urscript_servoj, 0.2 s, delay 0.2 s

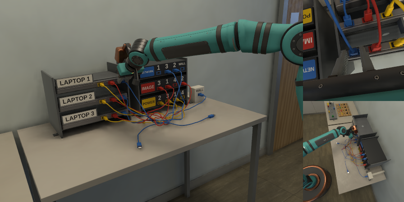R joints -37 11 88 -36 38 47, 795 460 217, 78 14 -62, -17 99 0, 28. Camera -329 789 471, 88 -37 -30, -40 -92 -5
servoj([-0.6539, 0.1861, 1.5338, -0.6268, 0.6698, 0.8277])
rq_move(190)

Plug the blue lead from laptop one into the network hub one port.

servoj([-0.6658, 0.1606, 1.5394, -0.6138, 0.6940, 0.8146])
